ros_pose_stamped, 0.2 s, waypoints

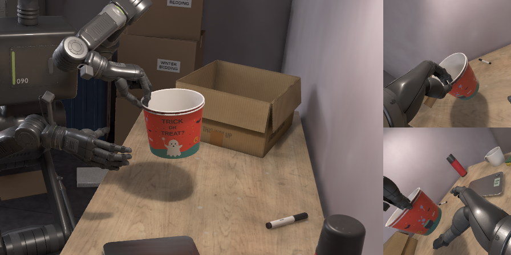R 553 88 994, 1 99 -12, 100 -1 0, 96, tips 15 -27 114, 21 121 114, 4 122 115, -13 122 112, -29 118 91. L 535 158 1084, 11 44 -89, -22 -86 -45, 0, tips 15 -40 123, 24 -53 125, 6 -53 125, -10 -43 56, -22 -41 51. Camera 1668 -411 1556, -78 50 -39, 51 86 9
right_pose: {position: {x: 0.5533, y: 0.0879, z: 0.9944}, orientation: {x: -0.534, y: -0.526, z: -0.471, w: 0.466}}
right_gripper: {position: 0.0960}
right_thumb: {thumb_x: 0.0145, thumb_y: -0.0266, thumb_z: 0.1142}
right_index: {index_x: 0.0208, index_y: 0.1210, index_z: 0.1144}
right_middle: {middle_x: 0.0042, middle_y: 0.1219, middle_z: 0.1154}
right_ring: {ring_x: -0.0126, ring_y: 0.1225, ring_z: 0.1116}
right_little: {little_x: -0.0285, little_y: 0.1183, little_z: 0.0910}
left_pose: {position: {x: 0.5347, y: 0.1585, z: 1.0843}, orientation: {x: -0.965, y: 0.119, z: -0.027, w: 0.232}}
left_gripper: {position: 0.0000}
left_thumb: {thumb_x: 0.0152, thumb_y: -0.0403, thumb_z: 0.1230}
left_index: {index_x: 0.0244, index_y: -0.0526, index_z: 0.1246}
left_middle: {middle_x: 0.0058, middle_y: -0.0527, middle_z: 0.1252}
left_ring: {ring_x: -0.0103, ring_y: -0.0430, ring_z: 0.0561}
left_little: {little_x: -0.0219, little_y: -0.0414, little_z: 0.0511}

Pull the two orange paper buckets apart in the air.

right_pose: {position: {x: 0.5538, y: 0.0978, z: 0.9949}, orientation: {x: -0.532, y: -0.525, z: -0.473, w: 0.467}}
right_thumb: {thumb_x: 0.0150, thumb_y: -0.0272, thumb_z: 0.1138}
right_index: {index_x: 0.0209, index_y: 0.1204, index_z: 0.1147}
right_middle: {middle_x: 0.0041, middle_y: 0.1212, middle_z: 0.1153}
right_ring: {ring_x: -0.0127, ring_y: 0.1229, ring_z: 0.1110}
right_little: {little_x: -0.0280, little_y: 0.1187, little_z: 0.0914}
left_pose: {position: {x: 0.5350, y: 0.1585, z: 1.0841}, orientation: {x: -0.966, y: 0.119, z: -0.028, w: 0.226}}
left_thumb: {thumb_x: 0.0173, thumb_y: -0.0688, thumb_z: 0.1085}
left_index: {index_x: 0.0199, index_y: -0.0375, index_z: 0.1169}
left_middle: {middle_x: 0.0047, middle_y: -0.0339, middle_z: 0.1133}
left_ring: {ring_x: -0.0106, ring_y: -0.0425, ring_z: 0.0556}
left_little: {little_x: -0.0215, little_y: -0.0413, little_z: 0.0510}
